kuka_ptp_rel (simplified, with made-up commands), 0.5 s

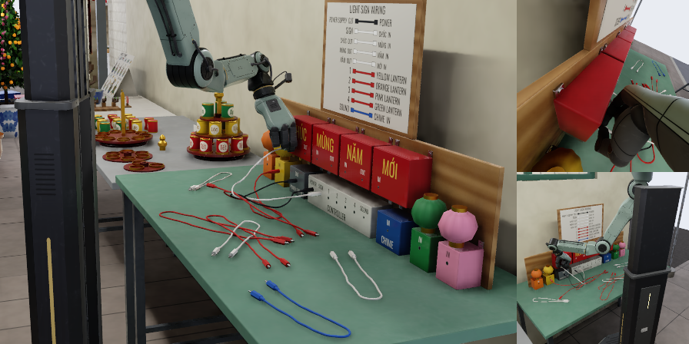R joints -62 22 71 -29 -102 132, 425 413 129, 15 24 -96, 36 -92 -17, 0, tips 21 44 129, 25 66 132, 8 54 75, -13 52 67. Torso joints 834. Base. Camera 313 -1598 546, 1 97 -23, 100 -1 2

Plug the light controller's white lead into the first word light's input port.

PTP_REL {A1 -0.51, A2 -0.80, A3 1.15, A4 -0.01, A5 -0.52, A6 0.30}
GRIP(0.1)
